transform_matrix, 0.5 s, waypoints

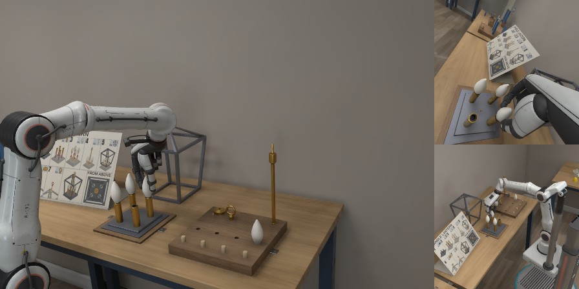R 575 148 109, 0 -1 -100, 26 97 -1, 11, tips 11 42 177, 31 86 178, 10 63 99, -14 59 88, -30 57 79. Base. Camera -231 -965 680, 69 65 -31, 67 -74 -6
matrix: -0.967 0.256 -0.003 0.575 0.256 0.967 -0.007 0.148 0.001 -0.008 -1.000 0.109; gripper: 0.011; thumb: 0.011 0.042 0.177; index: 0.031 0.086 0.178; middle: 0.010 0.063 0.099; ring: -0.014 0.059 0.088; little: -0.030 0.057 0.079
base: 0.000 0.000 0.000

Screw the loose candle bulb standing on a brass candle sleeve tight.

matrix: -0.966 0.257 -0.003 0.574 0.257 0.966 -0.008 0.148 0.000 -0.008 -1.000 0.108; thumb: 0.000 0.044 0.176; index: 0.042 0.086 0.178; middle: 0.010 0.063 0.098; little: -0.030 0.058 0.079
